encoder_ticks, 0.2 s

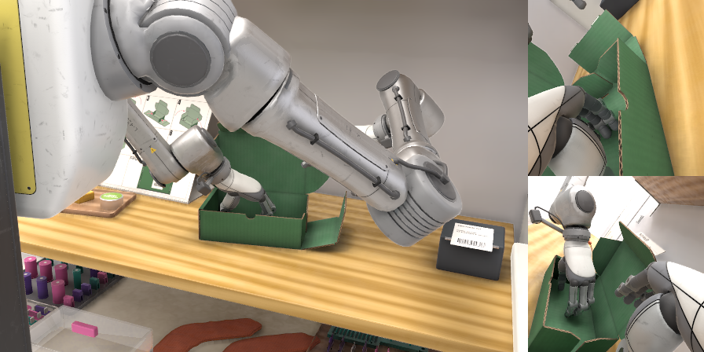R joints 21 49 0 91 97 -77 -55, 619 -381 154, 15 31 -94, 39 86 34, 104, tips 9 -10 133, 25 113 135, 6 112 135, -11 113 131. L joints 86 6 -125 74 17 -22 85, 617 -197 19, 25 7 -97, -39 92 -4, 67, tips 12 -10 134, 24 -95 135, 7 -92 135, -11 -93 132. Torso joints 830. Base. Camera -566 -444 540, 93 16 -31, 18 -98 3
2282,2606,2046,3089,3155,1177,1424,104,9,-10,133,25,113,135,6,112,135,-11,113,131,3029,2117,631,2885,2240,1802,3018,67,12,-10,134,24,-95,135,7,-92,135,-11,-93,132,830,0,0,2048

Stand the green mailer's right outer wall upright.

2279,2548,2071,2979,3199,1185,1298,104,9,-9,133,25,113,135,6,112,135,-11,113,131,3022,2105,618,2870,2254,1807,3016,65,12,-11,134,25,-92,136,7,-92,135,-11,-93,132,829,0,0,2048
